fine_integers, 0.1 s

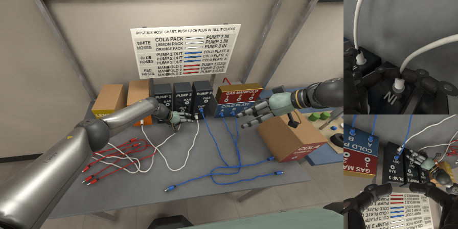R 488 -389 331, 55 37 -75, -57 82 -1, 25, tips 0 -22 129, 23 103 129, 0 21 130, -23 103 129. L 673 -136 40, 24 -53 -82, 0 84 -54, 1, tips 0 11 129, 23 -77 146, 0 -8 131, -23 -78 146. Base. Camera 132 -13 741, 66 -8 -75, -13 -99 0
48844,-38854,33145,-7339,23227,2659,2485,0,-2203,12867,2303,10288,12882,0,2052,13038,-2303,10313,12866,67316,-13560,4033,-963,27862,-8202,121,0,1056,12894,2303,-7734,14553,0,-835,13116,-2303,-7767,14551,0,0,0

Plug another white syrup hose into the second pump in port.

48802,-38901,33139,-7333,23227,2671,2537,0,-2230,12828,2303,10372,12881,0,1992,13066,-2303,10334,12898,68679,-13379,4344,-1014,27750,-8171,0,0,-1043,11244,2303,-7644,14566,0,2266,10218,-2303,-7681,14586,15,-2,1
